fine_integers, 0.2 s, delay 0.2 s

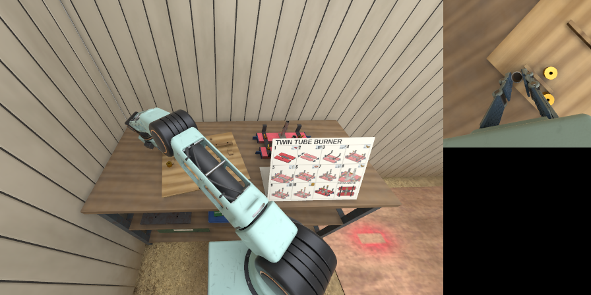R 597 429 42, 29 -10 -95, -32 -95 0, 25. Base. Head -2 48. Camera -2 132 727, 66 -2 -75, -3 -100 0
59737,42888,4170,30095,-5004,4720,2508,0,0,0,-333,8448

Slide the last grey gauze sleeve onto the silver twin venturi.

59830,42686,5670,30103,-5005,4728,2040,-1,-7,0,-327,8441
